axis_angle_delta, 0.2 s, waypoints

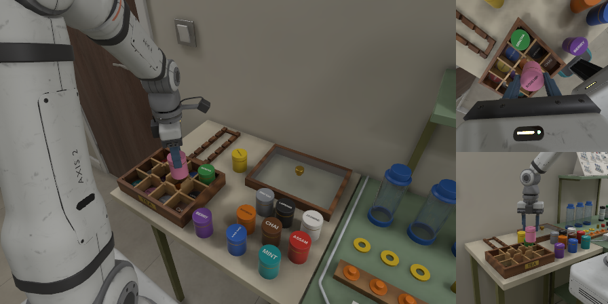R 411 205 153, 0 -1 -100, -67 -74 1, 47. Base. Camera 53 -271 627, 60 50 -63, 61 -79 -5

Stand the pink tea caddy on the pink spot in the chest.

position: -3.1 4.5 -0.1; rotation: 0.91 0.41 -0.09 0.4; gripper: 4.3
base: 0.0 0.0 0.0
